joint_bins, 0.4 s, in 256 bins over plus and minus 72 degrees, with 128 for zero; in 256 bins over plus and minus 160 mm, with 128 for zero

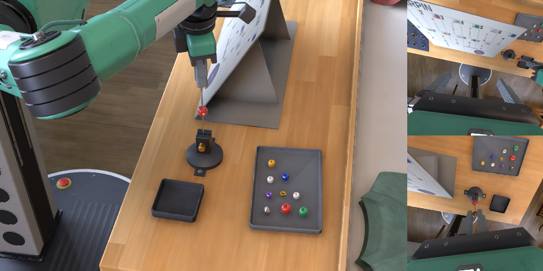R joints 126 42 -113 123 -67 79 53, 456 -162 1070, 1 0 -100, 33 -94 0, 12. L joints 120 31 -81 112 -57 102 -94, 420 80 1219, 0 0 -100, 0 -100 0, 110. Torso joints 605. Camera 652 -1160 1901, -14 70 -70, 99 16 -3

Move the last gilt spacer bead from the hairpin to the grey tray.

129 126 131 118 132 134 122 18 128 128 128 128 128 128 128 255 128
